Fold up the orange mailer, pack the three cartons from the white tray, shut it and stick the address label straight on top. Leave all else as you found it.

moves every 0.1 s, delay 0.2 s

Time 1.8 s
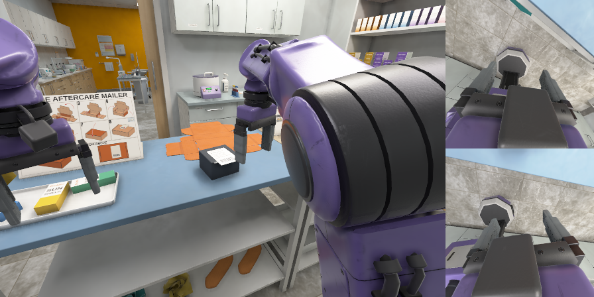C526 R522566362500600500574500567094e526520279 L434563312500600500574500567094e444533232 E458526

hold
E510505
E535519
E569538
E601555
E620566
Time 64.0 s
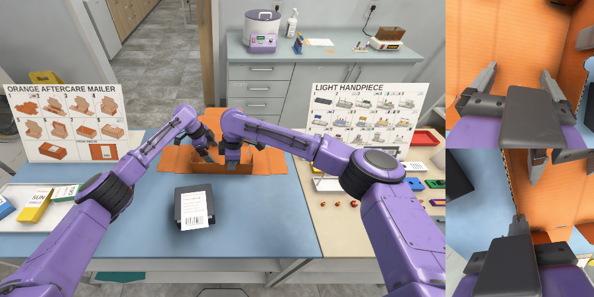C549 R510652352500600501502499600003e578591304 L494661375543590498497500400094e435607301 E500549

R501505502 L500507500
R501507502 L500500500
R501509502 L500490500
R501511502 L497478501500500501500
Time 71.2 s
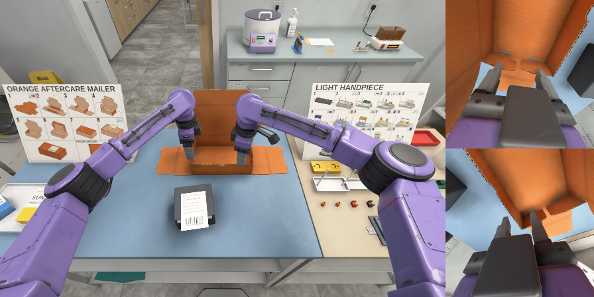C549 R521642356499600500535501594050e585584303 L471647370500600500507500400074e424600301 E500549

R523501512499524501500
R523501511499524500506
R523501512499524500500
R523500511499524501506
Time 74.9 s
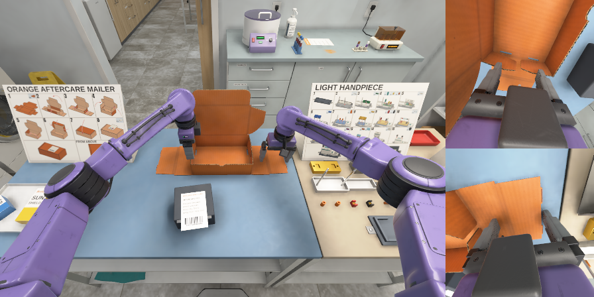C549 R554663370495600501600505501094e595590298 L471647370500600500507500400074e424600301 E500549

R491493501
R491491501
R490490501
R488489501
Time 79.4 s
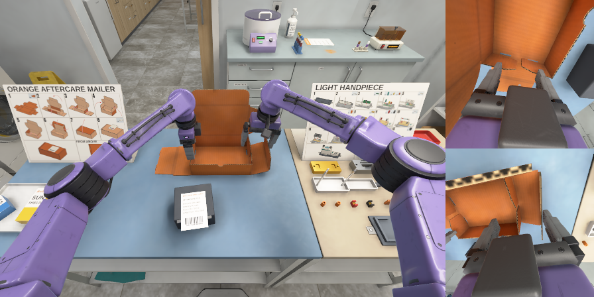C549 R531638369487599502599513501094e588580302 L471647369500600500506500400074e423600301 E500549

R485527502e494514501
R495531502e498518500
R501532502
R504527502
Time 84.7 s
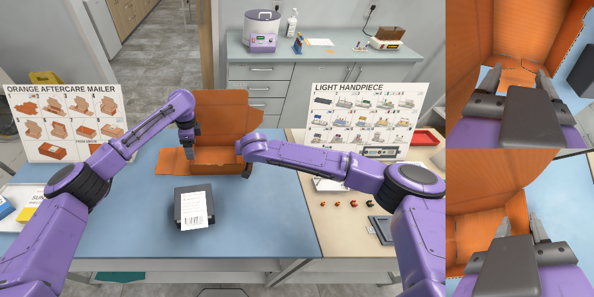C549 R524651376498574567600501502044e595595297 L471647369500600500507500400074e423600301 E500549

R508508502499501500488
R507507501
hold
hold
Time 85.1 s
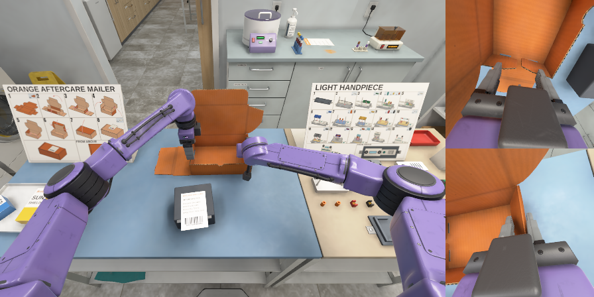C549 R526654376498574568600501501029e596596297 L471647369500600500507500400074e423600301 E500549

hold
R505505502 L499514500
hold
R505504502
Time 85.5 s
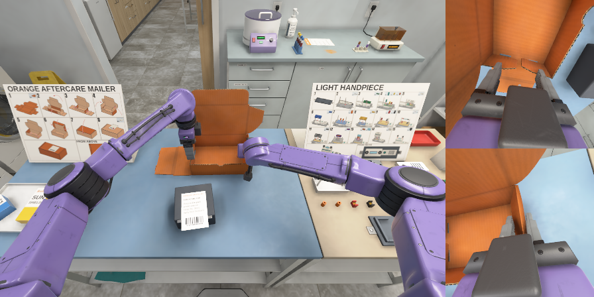C549 R526654376498574568600501501028e597596296 L472647369501600500506500400074e424600301 E500549

hold
R504504502
hold
R504505502499500498488
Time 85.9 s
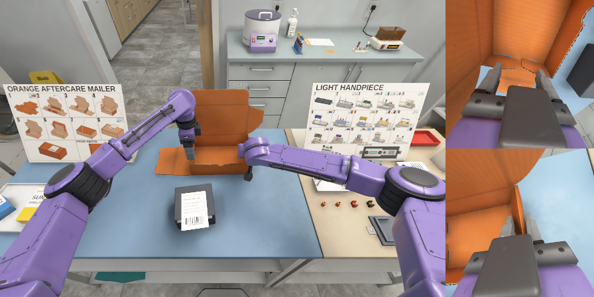C549 R527654376498574567600501501028e597596296 L472647369500600500506500400074e424600301 E500549

R504508504499499498500 L499514500
R503511505
R502515505
R501518505500500499500
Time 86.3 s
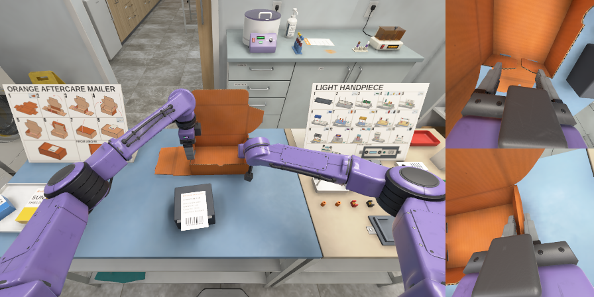C549 R527655376498574567600501502020e597596296 L471647369500600500506500400074e424600301 E500549

R501519504
R501519504
hold
R501516504
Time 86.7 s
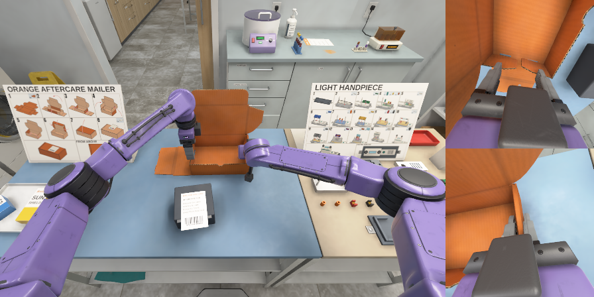C549 R527656377497574568600501503018e597596297 L471647370500600500507500400074e424600302 E500549

R501511504e499507499
R501508504501500500491
R501507505501500500491
R499506505502499500493
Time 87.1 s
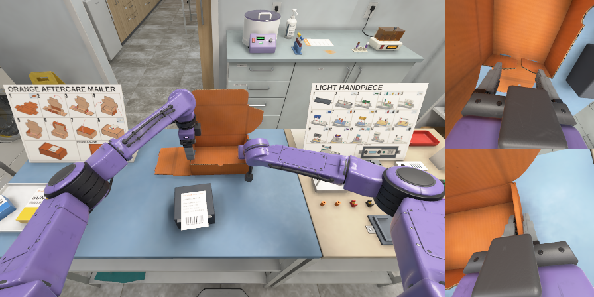C549 R527657377498575566600500502017e596596297 L471647370500600500507500400074e424600302 E500549

R499506505502499500493
R499506505502499500493
hold
hold
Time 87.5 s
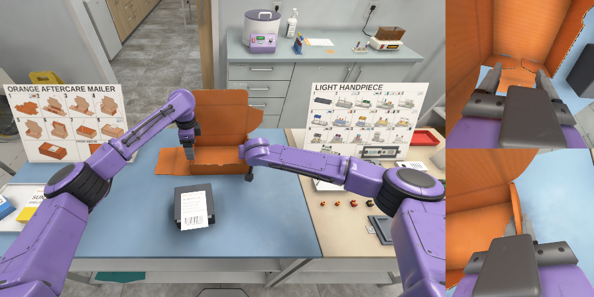C549 R527657377498575566600500502013e596597297 L471647370500600500507500400074e423600302 E500549

hold
hold
hold
R499507504502500500507
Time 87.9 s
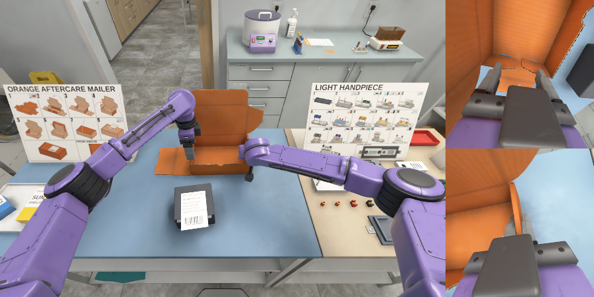C549 R527657377498575566600500502013e597597297 L471647370500600500507500400074e423600302 E500549

R499508504
R499510505
R499512505
R499514505
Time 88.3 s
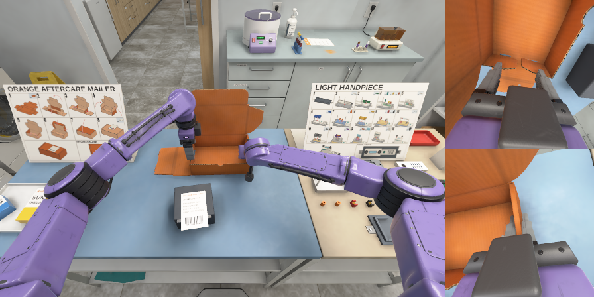C549 R527657377498575566600500502013e597597297 L471647370500600500507500400074e423600302 E500549

R499516505
R499517505
hold
hold
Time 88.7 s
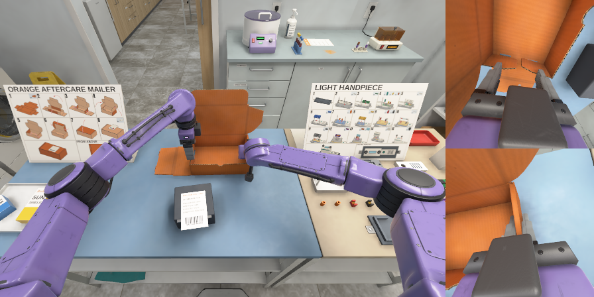C549 R527657377498575566600501502013e596597297 L471647370500600500507500400074e424600302 E500549

hold
L499514502
hold
hold
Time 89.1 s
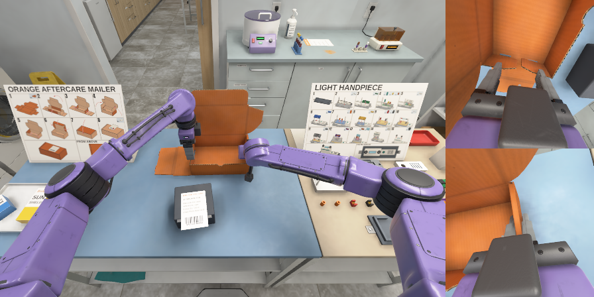C549 R527657377499575566600500502014e596597297 L471647370500600500507500400074e424600302 E500549

R499515504502499500510
R499510504
R499505504
R500504504502499499500
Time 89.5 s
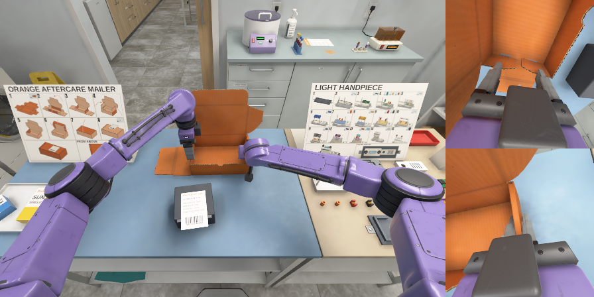C549 R527658377499575566600500502024e596597297 L471647370500600500507500400074e424600302 E500549

R500505505
R500509504502500499492
R500512504
hold
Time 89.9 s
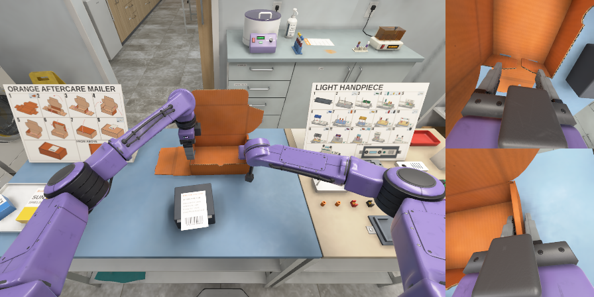C549 R527658377498575566600501503024e597596297 L471647369500600500507500400074e423600302 E500549

hold
R500508504
R500505504502500500484
R500503504
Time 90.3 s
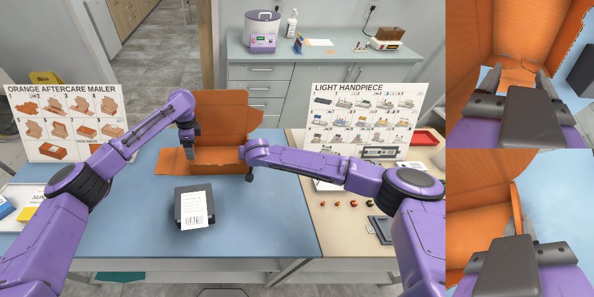C549 R527658377498575566600500503016e596597297 L471647370500600500507500400074e424600302 E500549

R499503504502500500500
hold
hold
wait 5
R499503504502500500506
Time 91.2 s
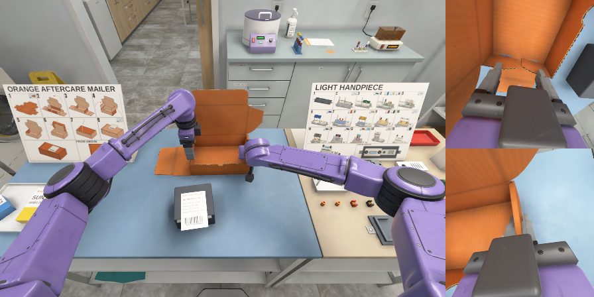C549 R527658377498575566600500503013e596596297 L471647369500600500507500400073e423600302 E500549

R499505504
R499506504
R499509504
R499511504
R499513504
R499514504e499510498
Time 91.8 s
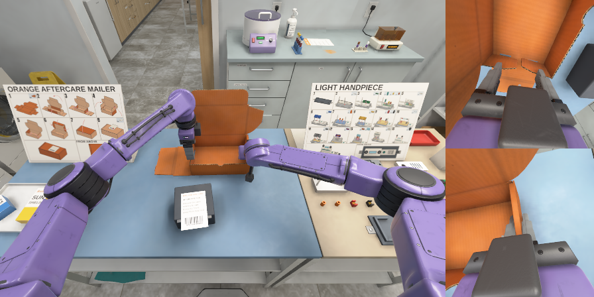C549 R527658377498575566600500503014e596596297 L471647370500600500507500400073e423600302 E500549

hold
hold
hold
hold
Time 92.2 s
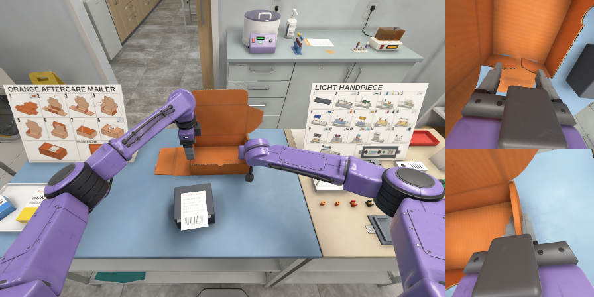C549 R527658377498575566600500503014e596597297 L471647370500600500507500400073e423600302 E500549

R499511504502500500510 L499510502
R499508504 L499505502
R499504504 L499497502
R499501504502500500485 L499489502499499500503e500496501
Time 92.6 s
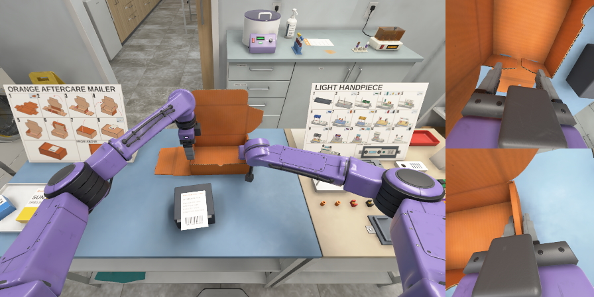C549 R527658377498575566600500503024e596597297 L471647370500600500507500400073e423600302 E500549

R500500504 L496485503499493500500
L494485504500487499500
L493491505500481500500
R502500502502501499500 L493496505500478499504
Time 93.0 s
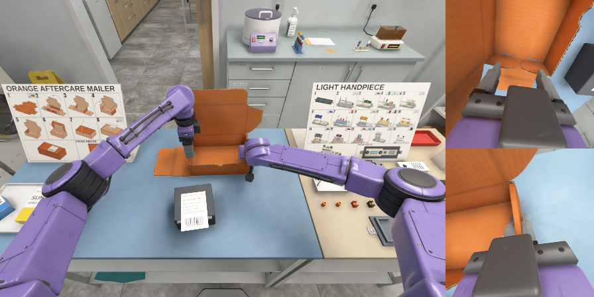C549 R527657376497576566600501504013e597596295 L471644369500600499510499401077e423598301 E500549

R508501504502502499500 L493499505499477499500
R516501506501503499500 L493500505499476499500e499498500
R526501508501504500500 L493500505499476499500e499499500
R533501509501505500500 L493500505499476500503e500499500
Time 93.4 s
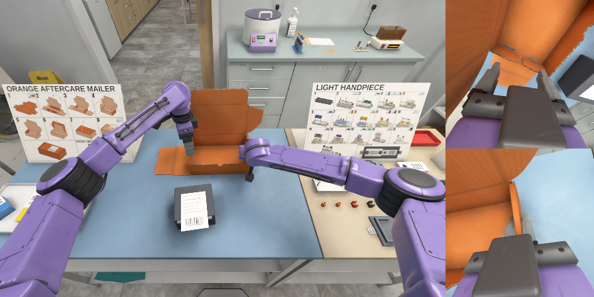C549 R529657377498575566600500502013e598596295 L468642370501600499537499407081e422596301 E500549

R533501508501505500500 L494500505499476500500
R529501507501504500500 L493500505499476500500
R519503505 L493501505499476499500
R511504504 L492500505499476499504
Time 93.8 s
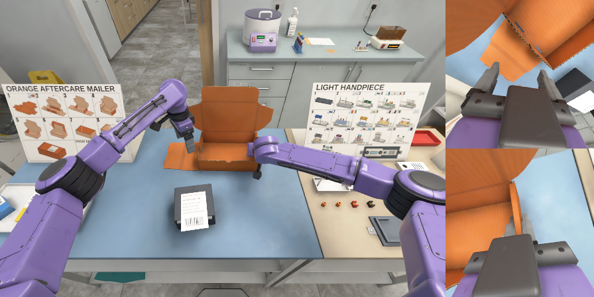C549 R538657379502575566600500497013e602595293 L466642372502600498561498420084e422595301 E500549

R505505502 L493500505499476499500e499498500
L493500505499476499500e499499500
R502504502502500499500 L493501505499476500500e499499500
L493500506500476500503e498498500
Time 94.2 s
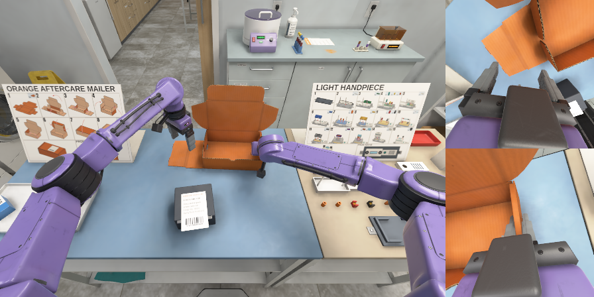C549 R541657380502575566600501496013e603595293 L464641373503600498578496437088e422593302 E500549

L493500506500476500500e498498500
L493500506500476499500
L493501506499476499500
L493501506499477499504
